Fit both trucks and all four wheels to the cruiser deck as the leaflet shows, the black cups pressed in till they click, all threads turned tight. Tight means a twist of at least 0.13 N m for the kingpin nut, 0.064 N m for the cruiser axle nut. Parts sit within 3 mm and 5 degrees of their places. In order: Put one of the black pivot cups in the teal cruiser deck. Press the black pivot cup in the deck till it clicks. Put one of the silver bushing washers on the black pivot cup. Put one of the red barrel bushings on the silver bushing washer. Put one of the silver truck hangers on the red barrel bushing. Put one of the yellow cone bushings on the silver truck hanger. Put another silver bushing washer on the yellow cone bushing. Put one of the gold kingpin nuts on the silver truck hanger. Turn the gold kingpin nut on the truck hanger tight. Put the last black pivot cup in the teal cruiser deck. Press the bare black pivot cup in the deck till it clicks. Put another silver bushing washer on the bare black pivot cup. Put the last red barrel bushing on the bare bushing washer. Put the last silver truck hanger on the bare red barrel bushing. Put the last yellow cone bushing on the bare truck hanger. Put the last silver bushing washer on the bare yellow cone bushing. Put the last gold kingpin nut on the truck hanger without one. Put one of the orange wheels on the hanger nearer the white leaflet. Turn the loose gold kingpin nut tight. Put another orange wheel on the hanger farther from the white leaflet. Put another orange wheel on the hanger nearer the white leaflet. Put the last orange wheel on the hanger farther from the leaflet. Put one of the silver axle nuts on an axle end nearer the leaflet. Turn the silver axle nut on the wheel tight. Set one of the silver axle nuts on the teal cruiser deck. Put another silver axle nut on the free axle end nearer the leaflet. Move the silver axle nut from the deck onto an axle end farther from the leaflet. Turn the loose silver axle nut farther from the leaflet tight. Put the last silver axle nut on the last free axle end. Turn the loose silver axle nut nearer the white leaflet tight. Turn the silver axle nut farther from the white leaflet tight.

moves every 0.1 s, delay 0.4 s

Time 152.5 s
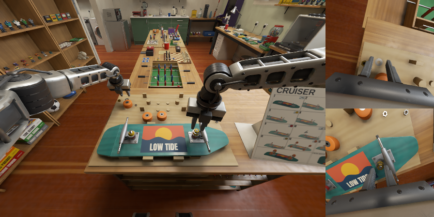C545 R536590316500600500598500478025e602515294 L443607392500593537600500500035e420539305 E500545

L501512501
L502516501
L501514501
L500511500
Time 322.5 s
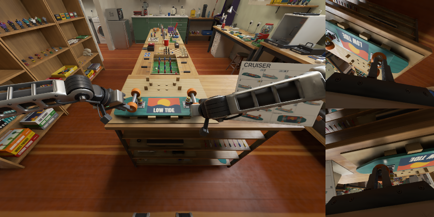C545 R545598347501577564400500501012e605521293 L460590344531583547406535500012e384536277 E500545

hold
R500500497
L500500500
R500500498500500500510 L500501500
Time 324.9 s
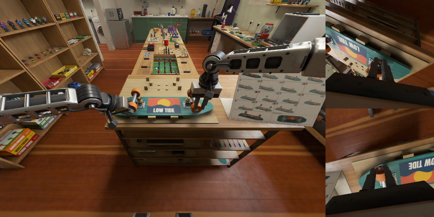C545 R545592346499600500400499501024e596516298 L463598345530583547406534500012e387539279 E500545

L500501504
L500501503
L500501503
L500500503
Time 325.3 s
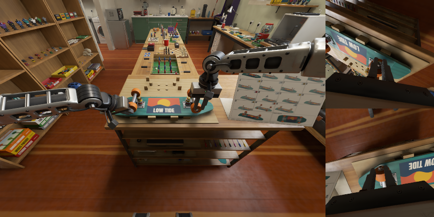C545 R545592346499600500400499501024e596516298 L463598345530583547406534500012e387539280 E500545

hold
L500500502500500502500
L500501502500500512500
L500501502501500522500
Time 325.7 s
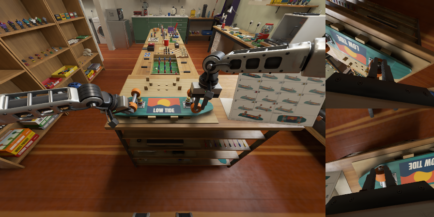C545 R545592346499600501400499501024e596516298 L462598346530583547406534500012e387540281 E500545

L500501502501500527500e526490530
L500500501500500525500
L500500499500501516500
L500500496
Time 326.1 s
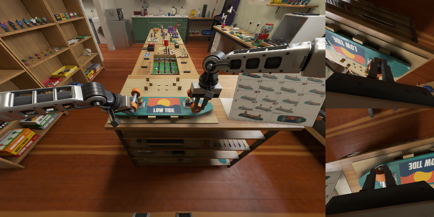C545 R545592346500600501400500501024e596516298 L462598347516587547402518500012e392538286 E500545

hold
L500500497500500500500
hold
hold
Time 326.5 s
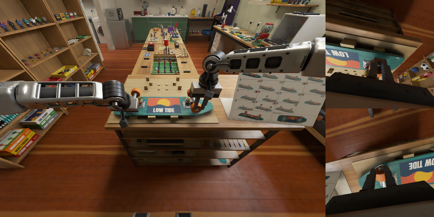C545 R545592346500600500400500501024e596516298 L462598346494588547400493501012e399536293 E500545

R496504499500500500476 L500500497500500500510
R492507498 L500500497500500500507
R494506499
R498504500 L500499500
R500505500500501500500 L501493497
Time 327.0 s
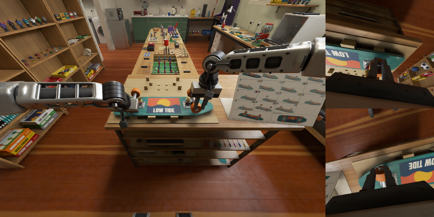C545 R545592346499600500400499501024e596516298 L462598346494588547400493501012e399536293 E500545

R501506500 L501486494497500500505
R505504500 L500479495486499499500
R510503500 L500477499474499497500
R513502500 L501490505468499496500
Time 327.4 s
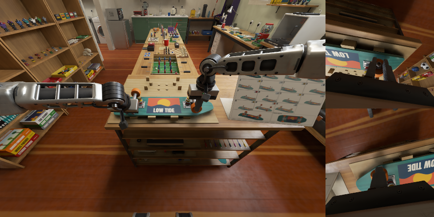C545 R543595345500600500400500501000e594518299 L462598345494588547400493501019e399535293 E500545

R513502500 L502505507470499496500
R507499500 L502509505481500497500
R501497500 L500504502493500498500
R491496500
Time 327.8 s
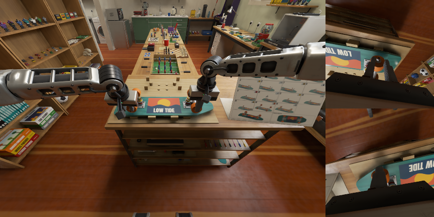C545 R544595345499600501400499501000e596518299 L462590344496596529400495501024e401531295 E500545

R484498500
R488503500
R497506500
R505504500
